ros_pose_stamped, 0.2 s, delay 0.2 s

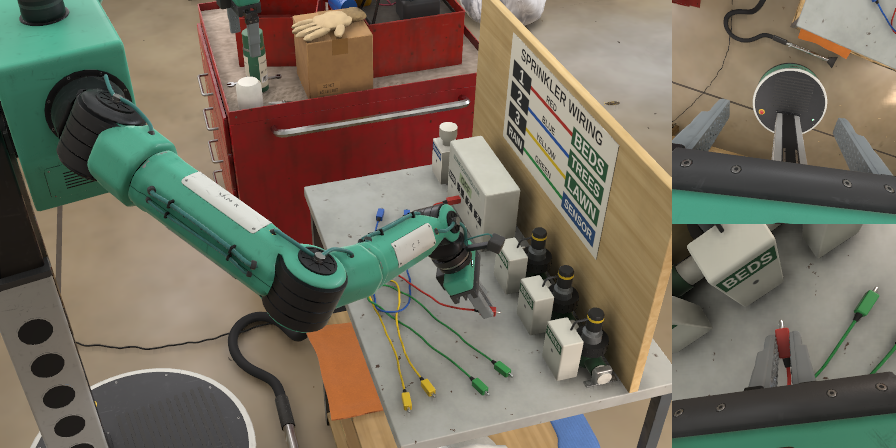R 653 -474 54, 41 -28 -87, -56 -83 1, 13. L 430 122 392, 0 0 -100, 0 -100 0, 110. Base. Camera -29 -1411 1167, 30 72 -62, 91 -41 -4
right_pose: {position: {x: 0.6532, y: -0.4739, z: 0.0542}, orientation: {x: 0.924, y: -0.283, z: 0.244, w: 0.079}}
right_gripper: {position: 0.0128}
left_pose: {position: {x: 0.4297, y: 0.1220, z: 0.3916}, orientation: {x: -1.000, y: 0.000, z: 0.001, w: 0.001}}
left_gripper: {position: 0.1100}
base: {forward: 0.0000, left: 0.0000, turn_left: 0.000}

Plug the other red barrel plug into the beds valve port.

right_pose: {position: {x: 0.6711, y: -0.4839, z: 0.0541}, orientation: {x: 0.959, y: -0.120, z: 0.254, w: 0.032}}
right_gripper: {position: 0.0000}
left_pose: {position: {x: 0.4299, y: 0.1221, z: 0.3914}, orientation: {x: -1.000, y: 0.000, z: 0.000, w: 0.001}}
base: {forward: 0.0001, left: 0.0000, turn_left: 0.000}
